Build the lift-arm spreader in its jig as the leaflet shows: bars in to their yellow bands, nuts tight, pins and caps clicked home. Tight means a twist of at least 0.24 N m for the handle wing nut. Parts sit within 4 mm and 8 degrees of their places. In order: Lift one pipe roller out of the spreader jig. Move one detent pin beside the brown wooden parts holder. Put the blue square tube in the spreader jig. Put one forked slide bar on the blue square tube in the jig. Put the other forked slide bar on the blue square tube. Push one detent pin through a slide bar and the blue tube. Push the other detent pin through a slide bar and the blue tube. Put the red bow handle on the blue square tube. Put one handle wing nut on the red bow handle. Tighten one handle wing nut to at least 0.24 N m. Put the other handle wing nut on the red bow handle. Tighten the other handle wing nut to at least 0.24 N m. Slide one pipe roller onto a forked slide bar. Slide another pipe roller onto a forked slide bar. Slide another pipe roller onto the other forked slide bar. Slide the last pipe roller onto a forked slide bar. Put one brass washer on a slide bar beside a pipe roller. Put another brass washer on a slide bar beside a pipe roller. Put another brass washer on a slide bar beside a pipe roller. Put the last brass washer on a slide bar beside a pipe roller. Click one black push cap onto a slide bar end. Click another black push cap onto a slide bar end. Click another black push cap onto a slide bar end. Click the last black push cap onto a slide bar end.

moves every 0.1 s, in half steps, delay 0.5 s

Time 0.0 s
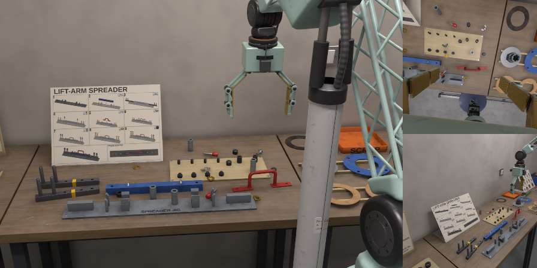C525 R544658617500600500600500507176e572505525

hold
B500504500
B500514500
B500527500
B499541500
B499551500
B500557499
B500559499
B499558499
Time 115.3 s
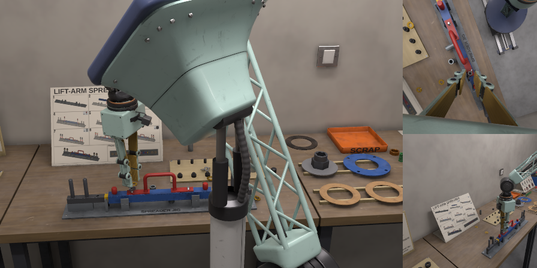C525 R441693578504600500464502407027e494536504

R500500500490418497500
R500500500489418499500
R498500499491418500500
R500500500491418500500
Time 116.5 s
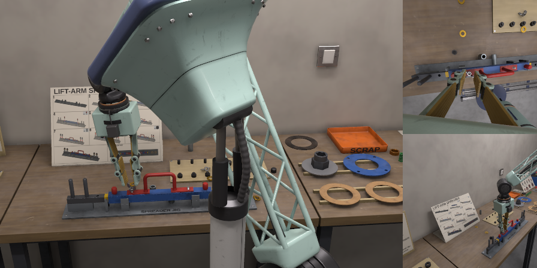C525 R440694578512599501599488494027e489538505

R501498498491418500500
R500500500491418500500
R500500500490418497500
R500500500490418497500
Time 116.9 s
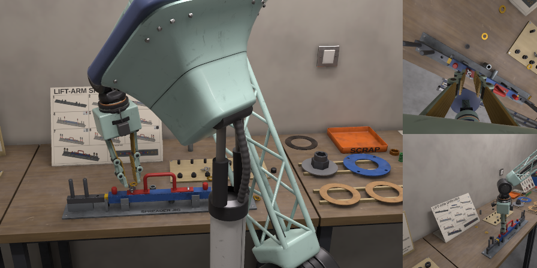C525 R440694578512599501584489553027e489538504

R500502500489418499500
R500500500491418500500
R499500502491418500500
R500498500491418500500
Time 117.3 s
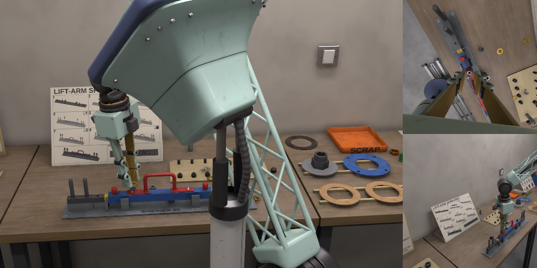C525 R440693578511599501539494592027e490537504

R500500500489418499500
R500500500490418497500
R500502500490418497500
R500500500491418500500
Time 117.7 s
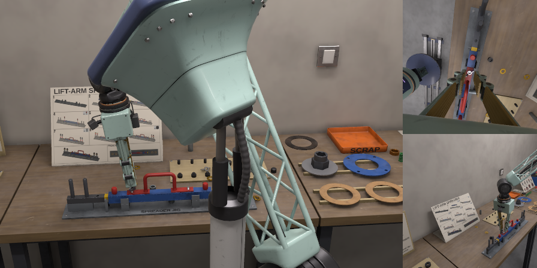C525 R440694578512599501479501598027e489538505

R500500500491418500500
R500498500489420499500
R500500500489418499500
R500500500489418499500
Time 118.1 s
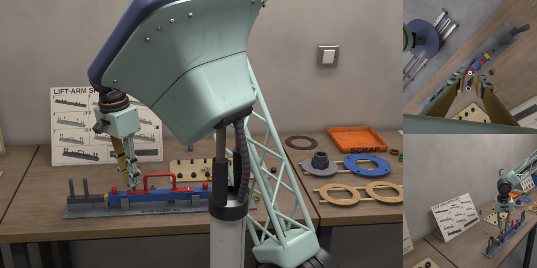C525 R440694578512599501427508568027e489538505

R500500500491418500500
R500508500494436499500
R500522500496468498500
R500526500
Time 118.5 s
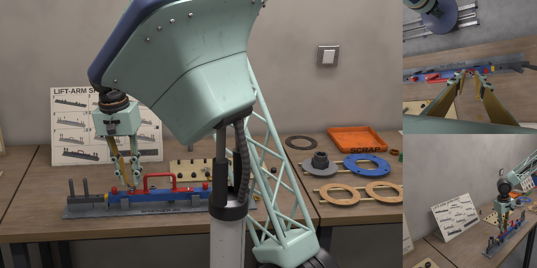C525 R440694578512599500402512513027e489538505

R500516500
hold
hold
hold
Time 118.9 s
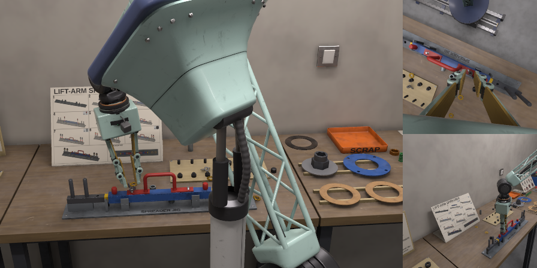C525 R440695578512599501408511462027e489538505

R502500501500528513481
R504500500501556525500
R508498502503574521500
R502498501502582510500
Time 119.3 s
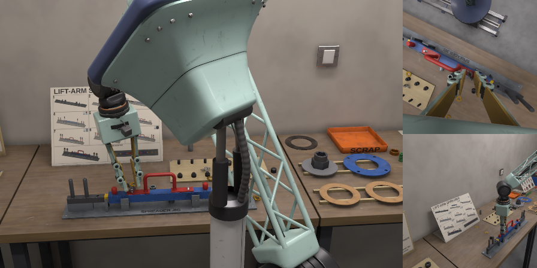C525 R440697578512599501408512462027e488539506

R500498500499584502500
R500498500498584499497
R500500500500582500500
R499500502500582500500
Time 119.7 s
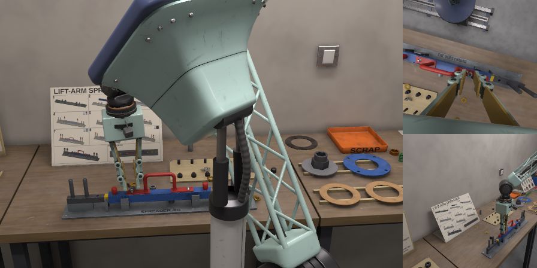C525 R441698578502600500401502487022e491538506

R499500502500582500500
R499500502500582500500
R499500502500582500500
R499500502500582500505
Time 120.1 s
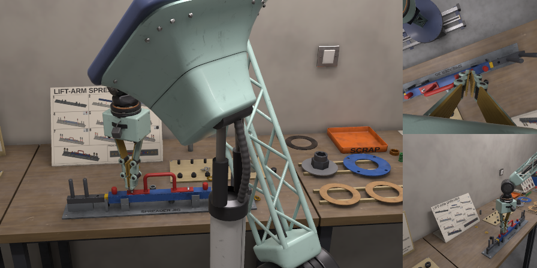C525 R441697578500600500411500546003e494536506

R499500502500582500500
R499500502500582500500
R500500500500582500497
R500500500500584500500
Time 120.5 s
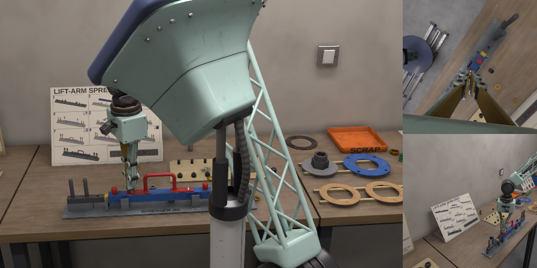C525 R441697578500600500454500589003e494536505

R500500500500584500500
R499500502500582500500
R499500502500582500500
R500500500500582500500
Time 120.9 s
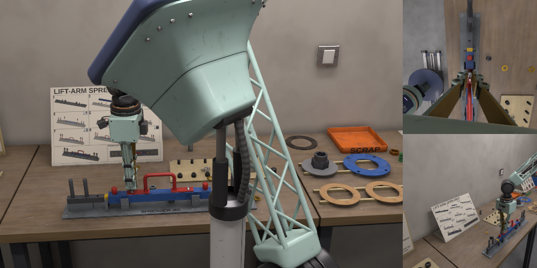C525 R441697578500600500512500599011e494536506

R502500501500582500500
R500500500500582500500
R500500500500582500500
R500500500500582500500
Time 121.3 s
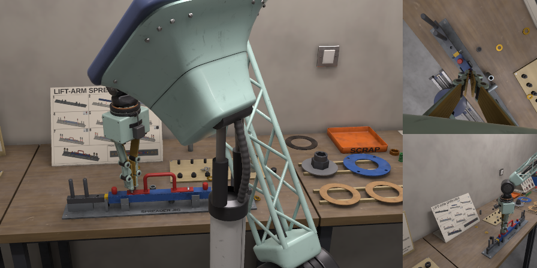C525 R441697578500600500567500574006e494536506

R500500500500582500500
R500500500500584500500
R500500500500584500500
R500500500500582500500
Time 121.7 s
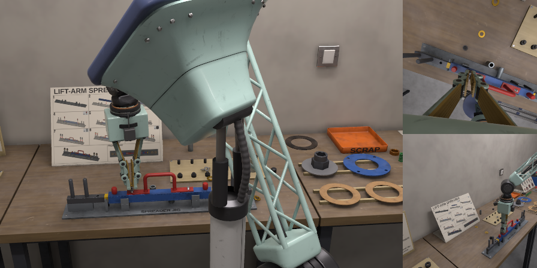C525 R441697578500600500598500522006e494536506

R500500500500582500500
R500500500500582500500
R498498499500582500500
R498498499500582500500
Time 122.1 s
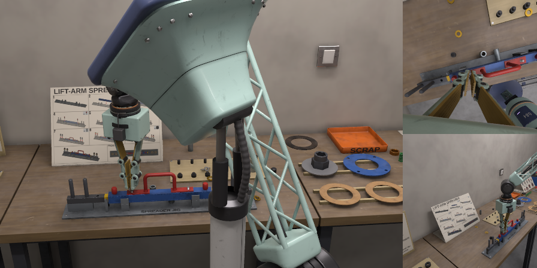C525 R441697578500600500592500462006e494536506

R499500502500582500500
R499500502500582500500
R499500502500582500500
R500500500502582501500
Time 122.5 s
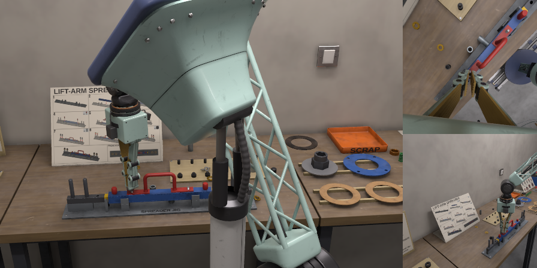C525 R441697578501600500554500416006e494536506

R500500500502582501500
R500500500500582500500
R499500502500562500500
R500500500500530500500
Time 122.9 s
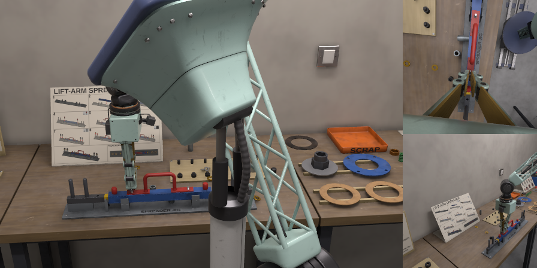C525 R441697578501600499496499400006e494537506

hold
hold
R502488501500498500521
R502476501500494500500
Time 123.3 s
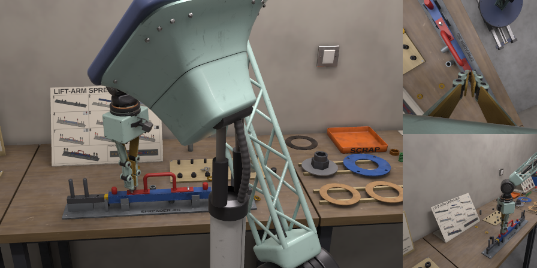C525 R441697578500600500441500419006e494536506

R500478500500464496500
R497492501500432491500
R496502500497414488500
R498500499497412488500
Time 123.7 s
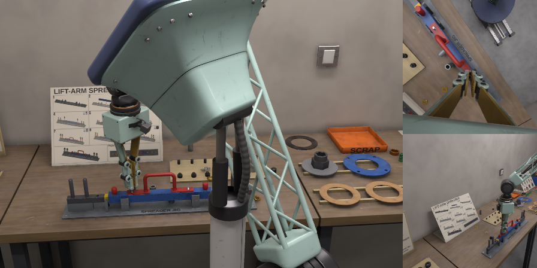C525 R441697578500600500436500423006e494536506

R496500500495412488500
R497500501493414488500
R499502502493416492500
R501502498491418496500
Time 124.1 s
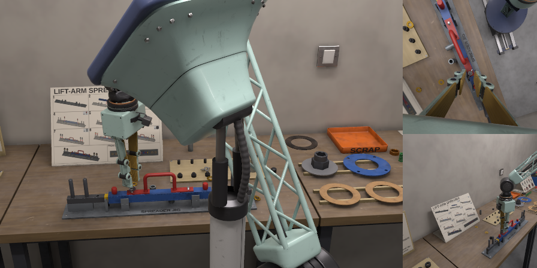C525 R441694578504600500464501407027e494536504

R501500498491418500500
R497500501489418499500
R500498500489418499500
R498500499491418500500
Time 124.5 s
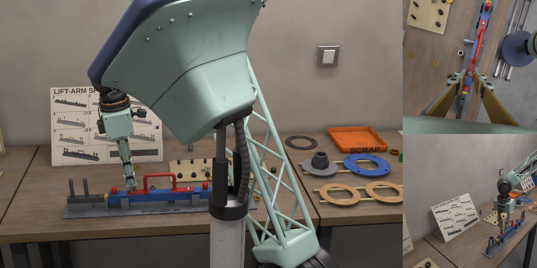C525 R440694579512599501528497404027e490538505

R501500498491418500500
R500500500492418498500
R499502502490418497500
R500500500489418499500
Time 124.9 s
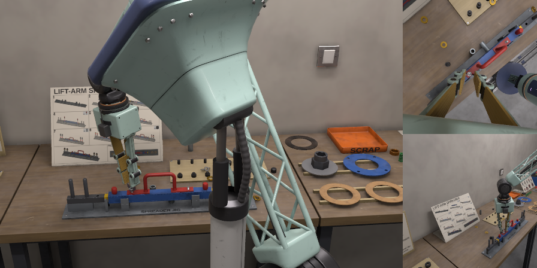C525 R440694578512599501578491438027e489538505

R500500500489418499500
R500500500491418500500
R500500500492418498500
R502500501490418497500
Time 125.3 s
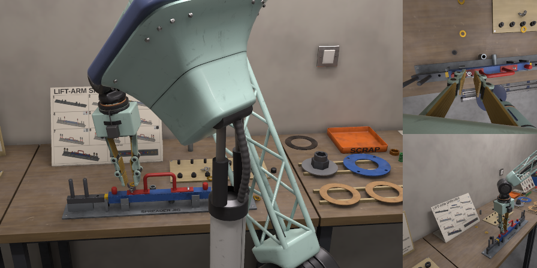C525 R440694578512599502599488494027e489538504

R500500500489418499500
R500500500489418499500
R501498498491418500500
R500500500491418500500
